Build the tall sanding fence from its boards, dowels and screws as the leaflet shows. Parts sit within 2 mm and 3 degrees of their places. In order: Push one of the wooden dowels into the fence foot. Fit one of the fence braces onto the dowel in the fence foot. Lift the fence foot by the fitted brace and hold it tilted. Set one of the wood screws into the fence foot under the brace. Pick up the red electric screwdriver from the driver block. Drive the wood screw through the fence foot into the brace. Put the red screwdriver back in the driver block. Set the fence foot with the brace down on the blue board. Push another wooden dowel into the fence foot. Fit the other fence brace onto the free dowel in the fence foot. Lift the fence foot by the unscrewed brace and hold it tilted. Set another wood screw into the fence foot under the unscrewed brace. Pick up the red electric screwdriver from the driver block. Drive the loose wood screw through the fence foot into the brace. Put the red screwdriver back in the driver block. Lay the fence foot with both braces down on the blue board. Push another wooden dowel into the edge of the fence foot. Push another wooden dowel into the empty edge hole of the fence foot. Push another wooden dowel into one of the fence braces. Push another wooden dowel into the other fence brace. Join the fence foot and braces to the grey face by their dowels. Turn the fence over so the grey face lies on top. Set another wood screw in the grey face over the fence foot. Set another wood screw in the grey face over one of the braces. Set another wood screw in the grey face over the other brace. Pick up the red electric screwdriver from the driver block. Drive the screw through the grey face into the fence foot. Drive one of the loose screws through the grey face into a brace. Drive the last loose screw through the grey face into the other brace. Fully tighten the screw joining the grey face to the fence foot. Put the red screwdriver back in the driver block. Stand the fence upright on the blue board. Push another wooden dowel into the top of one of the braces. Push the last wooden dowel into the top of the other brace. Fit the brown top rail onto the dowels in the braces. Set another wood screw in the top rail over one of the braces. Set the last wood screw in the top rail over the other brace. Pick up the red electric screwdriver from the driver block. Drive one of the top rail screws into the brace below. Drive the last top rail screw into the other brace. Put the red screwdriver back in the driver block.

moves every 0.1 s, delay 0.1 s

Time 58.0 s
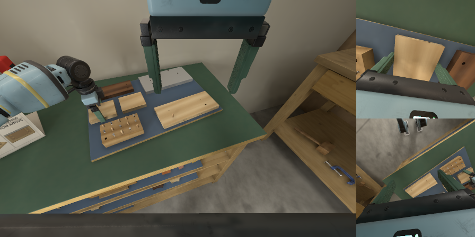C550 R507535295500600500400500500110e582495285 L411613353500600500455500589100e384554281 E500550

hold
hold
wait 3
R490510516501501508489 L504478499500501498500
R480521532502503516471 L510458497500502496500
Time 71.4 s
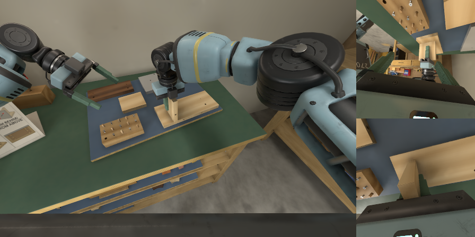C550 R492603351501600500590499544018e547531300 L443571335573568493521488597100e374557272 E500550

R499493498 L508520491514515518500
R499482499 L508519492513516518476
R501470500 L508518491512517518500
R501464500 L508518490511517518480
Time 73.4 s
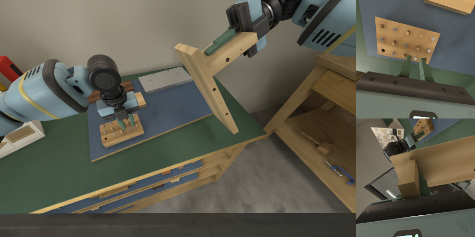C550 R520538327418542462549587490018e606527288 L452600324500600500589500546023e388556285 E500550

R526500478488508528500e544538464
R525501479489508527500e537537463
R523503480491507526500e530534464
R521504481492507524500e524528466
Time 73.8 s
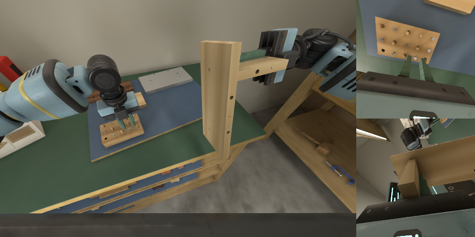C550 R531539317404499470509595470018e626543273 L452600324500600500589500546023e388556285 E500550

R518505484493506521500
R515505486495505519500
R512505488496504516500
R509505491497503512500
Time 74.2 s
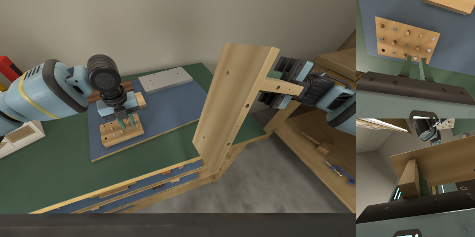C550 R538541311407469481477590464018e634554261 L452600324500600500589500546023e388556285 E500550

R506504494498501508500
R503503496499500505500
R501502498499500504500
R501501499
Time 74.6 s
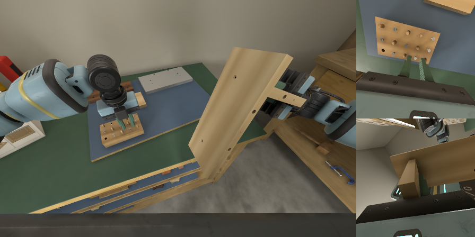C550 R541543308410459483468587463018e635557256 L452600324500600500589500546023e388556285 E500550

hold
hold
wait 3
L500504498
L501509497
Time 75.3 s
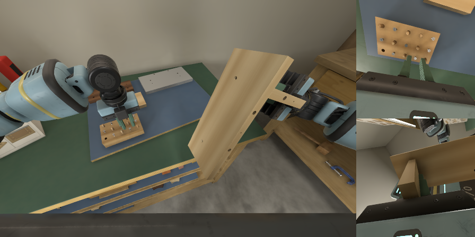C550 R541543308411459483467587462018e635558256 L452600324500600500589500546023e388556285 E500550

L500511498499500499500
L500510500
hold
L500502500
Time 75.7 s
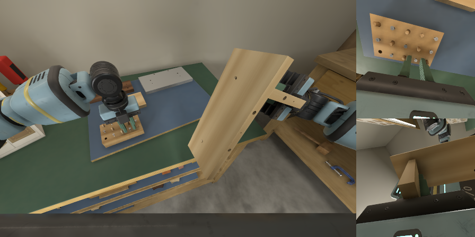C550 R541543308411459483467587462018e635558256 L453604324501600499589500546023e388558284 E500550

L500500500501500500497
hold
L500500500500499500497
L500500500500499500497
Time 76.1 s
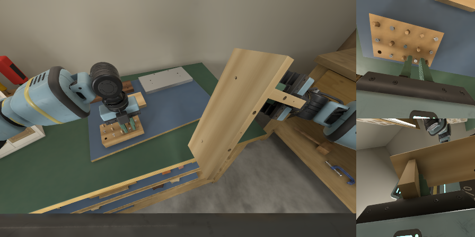C550 R541543308411459483467587462018e635558256 L453604324501600499589499546019e388558284 E500550

L500500499500500500500
L500500499500500500497
hold
L500500500500500500497
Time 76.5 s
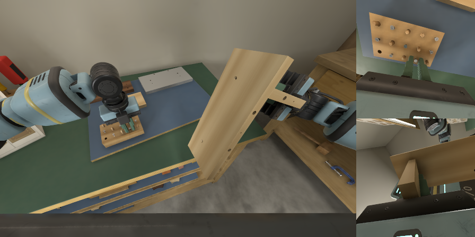C550 R541543308411459483467587462018e635558256 L453604323501600499588500547014e388558284 E500550

hold
L500499500500500500497
hold
hold
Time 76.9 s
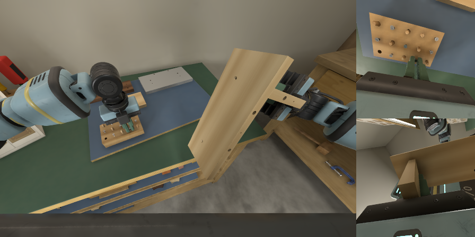C550 R541543308411459483467587462018e635558256 L453604324501600499588500547007e388558284 E500550

hold
L500500500500500500497
hold
hold
L500489500
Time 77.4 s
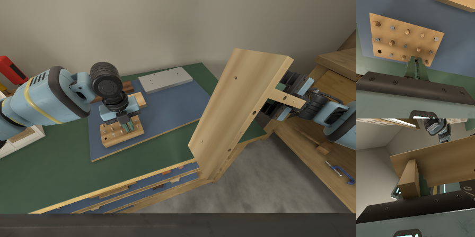C550 R541543308411459483467587462018e635558256 L453604324501600499588500547006e388558284 E500550

L500476500
L502465499500500499500
L507460497500500497500
L521459494502500489500e501485503
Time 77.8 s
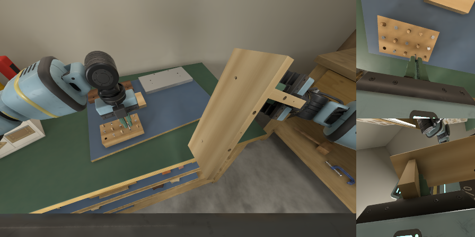C550 R541543308411459483467587462018e635558256 L453595323501600499588499547006e388555285 E500550

L535461490503500482500
L541462488504500479500
L543462488504500478500
L543462488504499477500
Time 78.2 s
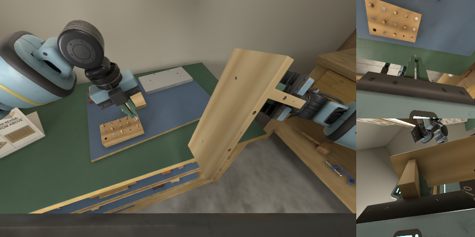C550 R541543308411459483467587462018e635558256 L466578320524597504586477546006e389550286 E500550

L543462487503499477500
L542462487503500477500
L542461488504500477500e506502504
L541460488504500477500
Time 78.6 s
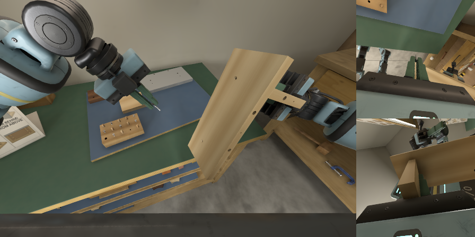C550 R541543308411459483467587462018e635558256 L484561315554583510572448545006e391552288 E500550

L541459487504500477500
L541460487504500477500
L542462488504500478500
L544472491503500481500
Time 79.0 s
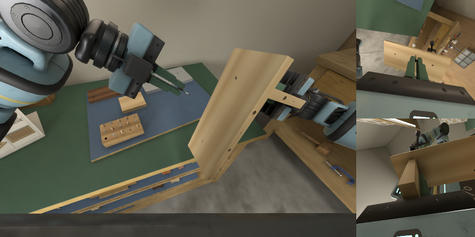C550 R541543308411459483467587462018e635558256 L502543310579560515550424541006e397553291 E500550

L544484495502500486500
L529493498502500492500
L512498500501500497500
hold
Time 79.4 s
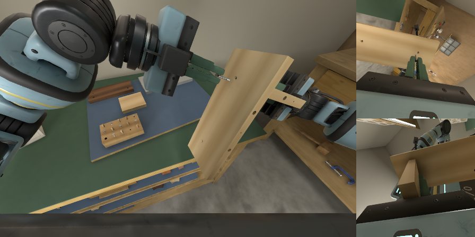C550 R541543308411459483467587462018e635558256 L519535308589542517533414538006e408556295 E500550

L499501500
hold
hold
hold
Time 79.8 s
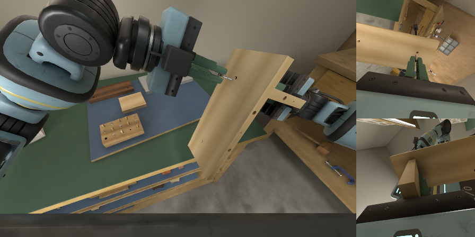C550 R541543308411459483467587462018e635558256 L519535308590541517532413538006e408556295 E500550

hold
L500499503500499500500
L501498505499498500500
L503499504499498500500
L505502502
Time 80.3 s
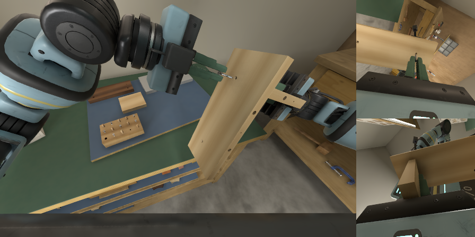C550 R541543308411459483467587462018e635558256 L520535309589541518532414539006e408556295 E500550

L507503501
L509504501
L510505502
L509505501
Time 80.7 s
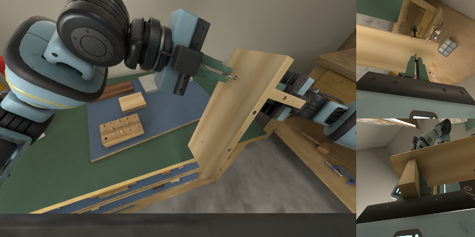C550 R541543308411459483467587462018e635558256 L523536310589541519532414540006e411556296 E500550

L506503501
L502501500
hold
hold
L500500500500500500514
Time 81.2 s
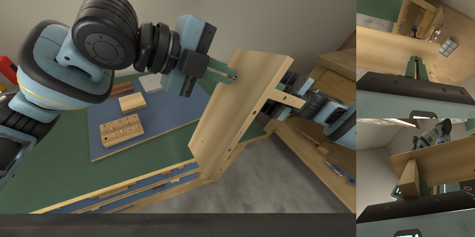C550 R541543308411459483467587462018e635558256 L525537311589541519532414540006e413557297 E500550

hold
hold
hold
L497498499
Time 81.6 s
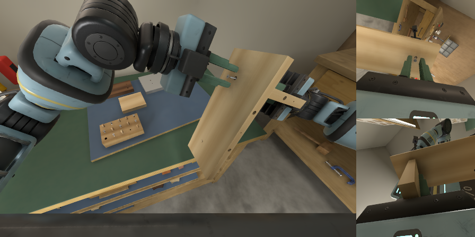C550 R541543308411459483467587462018e635558256 L525537311589541519531414540020e413557297 E500550

L485493497e486494497
L473488495
L479490495
L492496498
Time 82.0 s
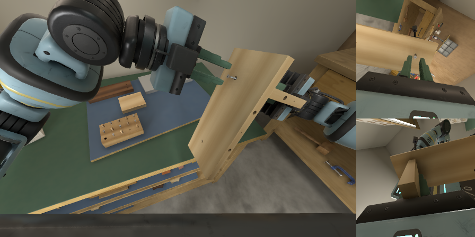C550 R541543308411459483467587462018e635558256 L519534309589541519531414540020e408555295 E500550

hold
hold
hold
R499497499 L500498499
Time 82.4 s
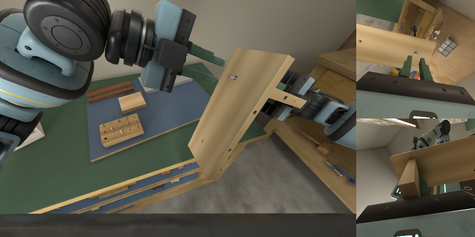C550 R541543308411459483467587462018e635558256 L517533309589541519532414540020e406555295 E500550

R499490499e499501497 L500491498e505498499
R500481499500501501500e497499494 L500482498501500500500e508493497
R501474499501501501500e495495494 L500475498502500500500e508485495
R500470498501500502500e494493495 L500471498e508481495
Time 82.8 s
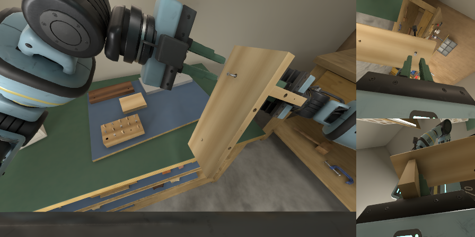C550 R541542309410459483467587463018e635561256 L517532310589541519532414539020e408556296 E500550

R499470498e493491496 L500472499e507480494
R500475499e493489495 L500477499e504481491
R500478500e493487495 L501479499501500500500e503481489
R500479499e492487495 L501480499e502481488
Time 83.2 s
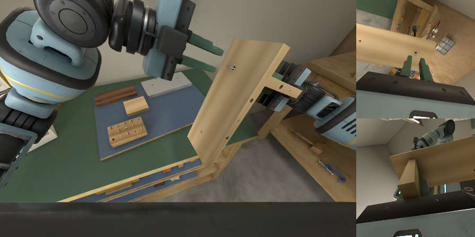C550 R541541315411459483467587464018e633567261 L517532315589541519532413538020e411559299 E500550

R500480500e491489494 L500482500e502482487
R499482501e489492494 L500484501e503484485
R499488502498500502500e487494493 L500489503498500500500e504488483
R500498503497500502500e487502494 L500499504e504497485
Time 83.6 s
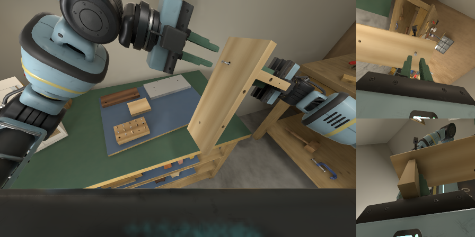C550 R541543324411459483467587464018e629573268 L517534325589541520532413537020e412562303 E500550

R500504503e492507496 L500505504498500500500e503504492
R499504502498500501500e497507499 Le502505499
Re500503500
hold
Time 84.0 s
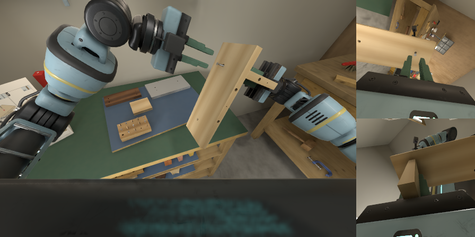C550 R541549331411458484466586461018e625578272 L517539332589541518532414540020e413566305 E500550

hold
hold
B499502498
B498505496
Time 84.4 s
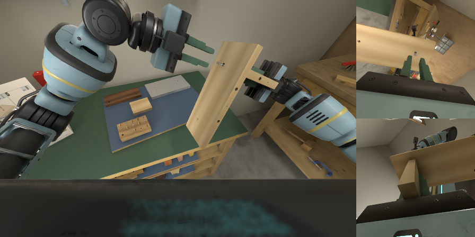C550 R541548331411458484466586462018e625578272 L517538332589541518532414540020e414566305 E500550

B497509492
B496513489
B494517485
B493520482
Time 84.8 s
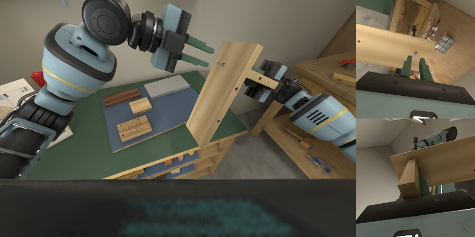C550 R541548331411458484466586462018e625578272 L517538332589541518532414540020e413566305 E500550

B492524479
B491527477
B490530475
B489532472
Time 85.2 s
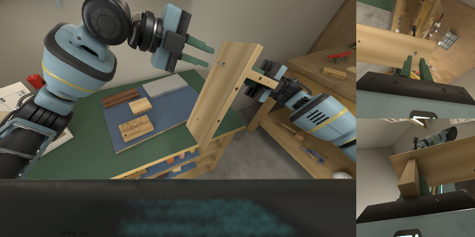C550 R541548331411458484466586462018e625578272 L517538332589541518532414540020e413566305 E500550

B488534470
B488536469
B488537468
B488538466
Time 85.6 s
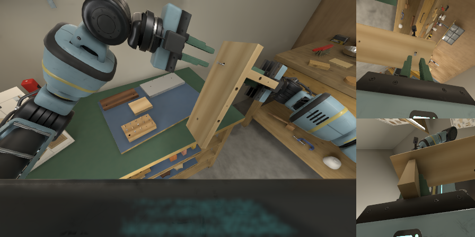C550 R541548331411458484466586462018e625578272 L517538332589541518532414540020e413566305 E500550

L499500500 B487539466
B487539466
B487539466
B487538467
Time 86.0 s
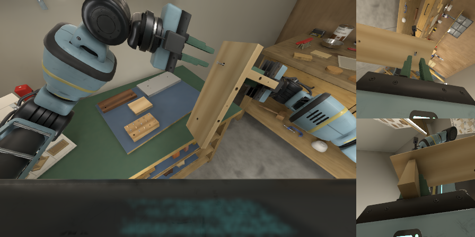C550 R541548331411458484466586462018e625578272 L517538332589541518532414540020e413566305 E500550

B488537468
B489536469
B489534471
B489531473
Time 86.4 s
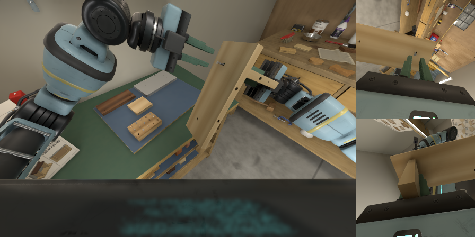C550 R541548331411458484466586462018e625578272 L517538332589541518532414540020e413566305 E500550

B490529475
B491526477
B492523480
B493519483
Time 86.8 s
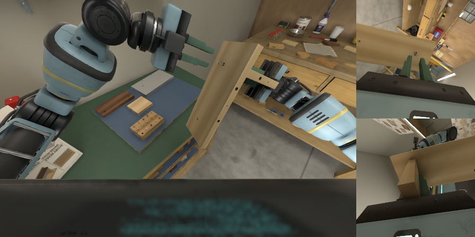C550 R541548331411458484466586462018e625578272 L517538332589541518532414540020e414566305 E500550

B495516486
B496512489
B497508492
B498504496
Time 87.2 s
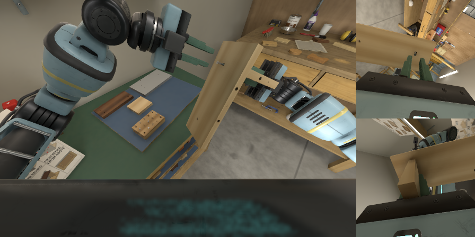C550 R541548331411458484466586462018e625578272 L517538332589541518531414540020e414566305 E500550

hold
hold
hold
hold
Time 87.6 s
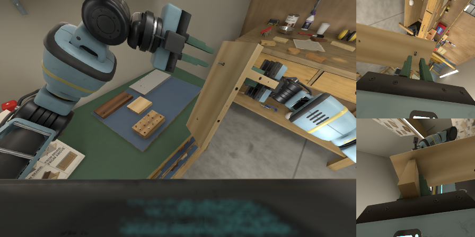C550 R541548331411458484466586462018e625578272 L517538332589541518532414540020e413566305 E500550

hold
hold
hold
R500499500 L478505506509505507500
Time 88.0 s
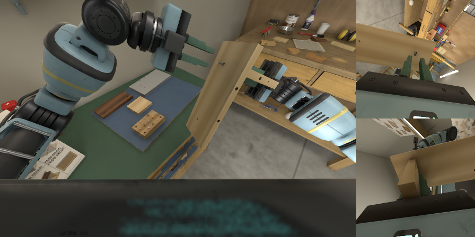C550 R541548331411458484466586462018e625578272 L517538332589541518532414540020e413566305 E500550

L456511511519510513503
L446513513522513515500
L447514512521515516504
L449515511520515516500
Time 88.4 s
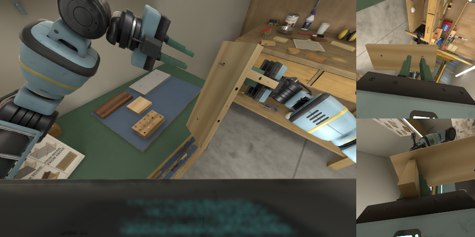C550 R541548331411458484466586462018e625578272 L502542335585550518548414516023e403564302 E500550

L449517509519516515504
L449519508518516515500
L448519507518517514507
L448519506517517514500
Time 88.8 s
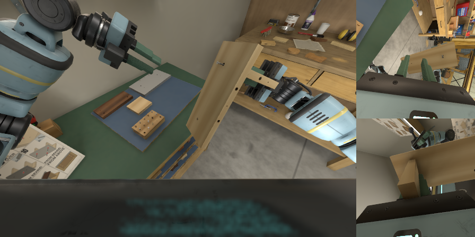C550 R541548331411458484466586462018e625578272 L480549339575564515566428479031e391563295 E500550

L449519506516518514506
L449519506515519514500
L449519506514520514507
L449519506514520514500
